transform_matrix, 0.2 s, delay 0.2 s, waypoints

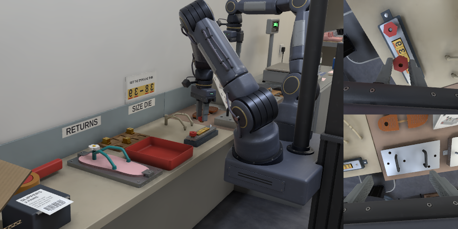R 443 -364 1101, 0 0 -100, 0 -100 0, 110. L 388 -43 900, -1 0 -100, 91 -41 -1, 31. Camera -426 1312 1351, 56 -78 -27, -81 -59 4
right matrix: 1.000 -0.001 -0.002 0.443 -0.001 -1.000 0.000 -0.364 -0.002 0.000 -1.000 1.101; gripper: 0.110
left matrix: 0.411 0.912 -0.005 0.388 0.912 -0.411 0.003 -0.043 0.000 -0.006 -1.000 0.900; gripper: 0.031

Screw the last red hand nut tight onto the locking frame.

right matrix: 1.000 -0.001 -0.001 0.443 -0.001 -1.000 0.000 -0.364 -0.001 0.000 -1.000 1.102
left matrix: 0.288 0.958 -0.001 0.399 0.958 -0.288 0.004 -0.131 0.004 -0.002 -1.000 0.884; gripper: 0.000
